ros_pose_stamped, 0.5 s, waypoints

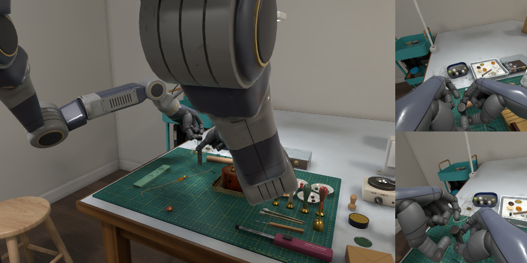R 641 96 73, -11 74 -67, 99 14 -1, 3, tips 14 35 124, 15 61 126, 7 45 63, -10 44 56, -22 42 51. L 641 98 103, 6 -46 -88, -99 -14 0, 23, tips 16 -20 106, 16 -73 108, 7 -44 74, -10 -40 64, -22 -40 58. Camera -166 -333 401, 84 46 -29, 48 -88 0
right_pose: {position: {x: 0.6407, y: 0.0962, z: 0.0729}, orientation: {x: -0.601, y: -0.686, z: -0.264, w: 0.312}}
right_gripper: {position: 0.0026}
right_thumb: {thumb_x: 0.0141, thumb_y: 0.0352, thumb_z: 0.1241}
right_index: {index_x: 0.0154, index_y: 0.0609, index_z: 0.1255}
right_middle: {middle_x: 0.0068, middle_y: 0.0447, middle_z: 0.0628}
right_ring: {ring_x: -0.0099, ring_y: 0.0435, ring_z: 0.0559}
right_little: {little_x: -0.0218, little_y: 0.0417, little_z: 0.0513}
left_pose: {position: {x: 0.6410, y: 0.0985, z: 0.1026}, orientation: {x: 0.734, y: -0.636, z: 0.181, w: 0.159}}
left_gripper: {position: 0.0228}
left_thumb: {thumb_x: 0.0163, thumb_y: -0.0205, thumb_z: 0.1065}
left_index: {index_x: 0.0165, index_y: -0.0729, index_z: 0.1077}
left_middle: {middle_x: 0.0066, middle_y: -0.0436, middle_z: 0.0738}
left_ring: {ring_x: -0.0101, ring_y: -0.0402, ring_z: 0.0643}
left_little: {little_x: -0.0218, little_y: -0.0397, little_z: 0.0583}

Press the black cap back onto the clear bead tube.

right_pose: {position: {x: 0.6406, y: 0.0962, z: 0.0729}, orientation: {x: -0.601, y: -0.686, z: -0.264, w: 0.312}}
right_gripper: {position: 0.0176}
right_thumb: {thumb_x: 0.0153, thumb_y: 0.0244, thumb_z: 0.1240}
right_index: {index_x: 0.0154, index_y: 0.0692, index_z: 0.1254}
right_middle: {middle_x: 0.0058, middle_y: 0.0435, middle_z: 0.0715}
right_ring: {ring_x: -0.0098, ring_y: 0.0416, ring_z: 0.0633}
right_little: {little_x: -0.0207, little_y: 0.0394, little_z: 0.0585}
left_pose: {position: {x: 0.6321, y: 0.1640, z: 0.1676}, orientation: {x: 0.720, y: -0.621, z: 0.233, w: 0.205}}
left_gripper: {position: 0.0318}
left_thumb: {thumb_x: 0.0157, thumb_y: -0.0145, thumb_z: 0.1083}
left_index: {index_x: 0.0159, index_y: -0.0789, index_z: 0.1095}
left_middle: {middle_x: 0.0066, middle_y: -0.0439, middle_z: 0.0736}
left_ring: {ring_x: -0.0101, ring_y: -0.0402, ring_z: 0.0656}
left_little: {little_x: -0.0215, little_y: -0.0386, little_z: 0.0596}
